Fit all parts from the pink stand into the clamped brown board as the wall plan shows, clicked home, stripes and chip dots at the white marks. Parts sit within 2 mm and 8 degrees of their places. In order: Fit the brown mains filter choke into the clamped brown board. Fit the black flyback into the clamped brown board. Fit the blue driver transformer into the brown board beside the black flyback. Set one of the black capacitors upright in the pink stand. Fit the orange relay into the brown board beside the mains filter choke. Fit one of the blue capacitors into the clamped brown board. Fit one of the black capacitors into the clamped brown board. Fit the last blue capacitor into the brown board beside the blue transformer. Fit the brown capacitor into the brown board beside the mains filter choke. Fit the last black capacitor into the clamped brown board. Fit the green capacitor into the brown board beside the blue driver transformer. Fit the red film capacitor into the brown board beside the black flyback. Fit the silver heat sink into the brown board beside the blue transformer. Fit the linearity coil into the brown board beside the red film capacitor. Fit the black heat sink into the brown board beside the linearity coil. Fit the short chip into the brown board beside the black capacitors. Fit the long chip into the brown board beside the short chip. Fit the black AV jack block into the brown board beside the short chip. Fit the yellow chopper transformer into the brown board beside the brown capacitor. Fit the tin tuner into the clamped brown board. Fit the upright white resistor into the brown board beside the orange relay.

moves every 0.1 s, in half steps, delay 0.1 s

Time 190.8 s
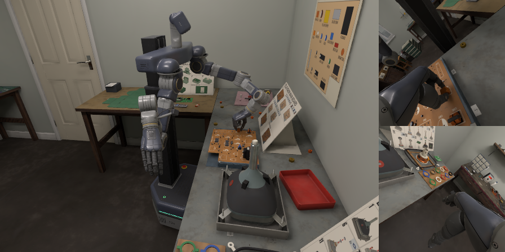C527 R459630430500600500514500401096t515488623i521606624m504606625r487607622l472604602e447642496 L561661547500600500598500480004t516467624i517442626m506455563r490457556l478458551e577604613

hold
L500506504
L498510504
hold
hold
hold
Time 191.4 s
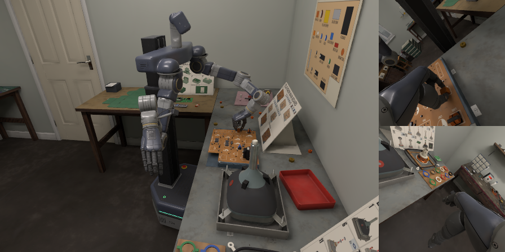C527 R459630430500600500514500401096t515488623i521606624m504606625r487607622l472604602e447642496 L561661547500600500598500480004t516467624i517442626m506455563r490457556l478458551e577605613

L500510502t503476491i503525489
L500514502t504471488i504529485
L500514504i505530485
L500514504
hold
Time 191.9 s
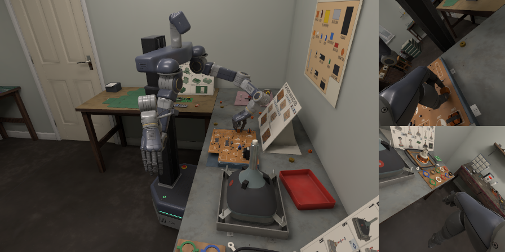C527 R459630430500600500514500401096t515488623i521606624m504606625r487607622l472604602e447642496 L561662548500600500598500480003t516467624i516443625m506455563r490457556l478458551e576605613

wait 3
L498506502
L498502502
L500498500
L500496500
hold
hold
